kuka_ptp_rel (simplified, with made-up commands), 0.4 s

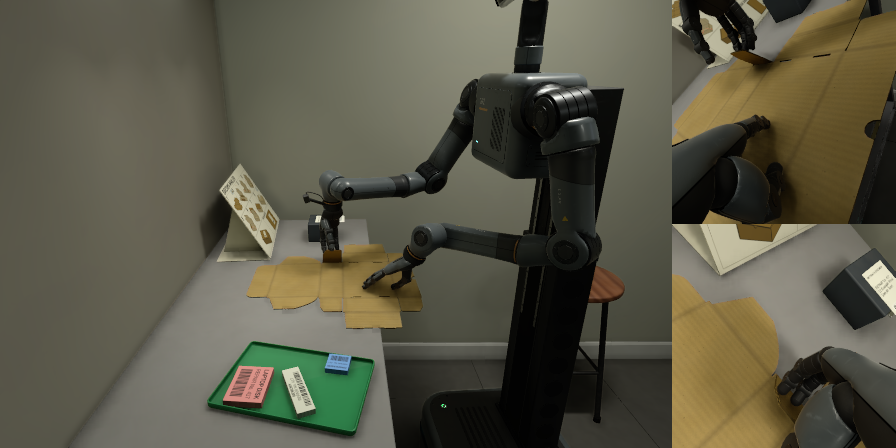R joints 21 13 -23 82 13 -98 107, 559 -171 899, -8 49 -87, 13 -86 -50, 63, tips 17 7 124, 27 87 125, 6 86 125, -16 87 121. L joints -10 18 -51 104 -6 -55 18, 356 8 821, -8 7 -99, -81 58 11, 63, tips 23 -70 103, 33 -143 96, 6 -155 98, -22 -145 97. Torso joints 816. Base. Camera 594 1113 1462, -4 -94 -35, -100 5 -2

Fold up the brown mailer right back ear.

R: PTP_REL {A1 4.26, A2 -0.62, A3 -12.00, A4 -8.42, A5 -1.18, A6 4.10, A7 9.95}
R: GRIP(62.0)
R: SET_index({index_x 0.0, index_y -1.0, index_z 0.0})
L: PTP_REL {A1 0.02, A2 -0.09, A3 -0.04, A4 -0.01, A5 -0.08, A6 -0.10, A7 0.03}
L: GRIP(59.3)
